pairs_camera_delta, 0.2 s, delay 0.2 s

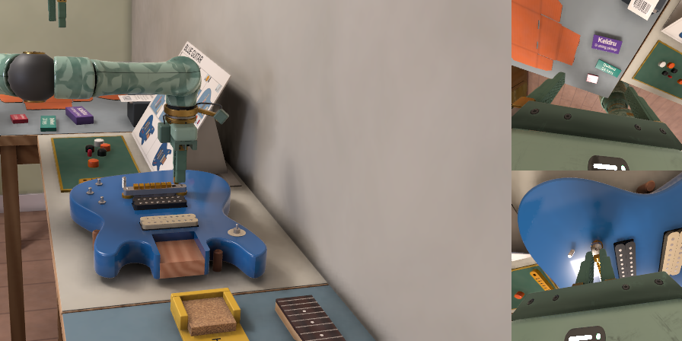R -162 9 1505, -6 94 35, 30 35 -89, 12. L -586 -444 2097, -7 94 34, 47 33 -82, 110. Base. Camera 627, 7 -94 -34

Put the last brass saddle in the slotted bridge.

R: position x=-5 y=+7 z=+1 grip=-3 | L: position x=+0 y=+0 z=+0 | base forward=+0 left=+0 turn_left=+0.0
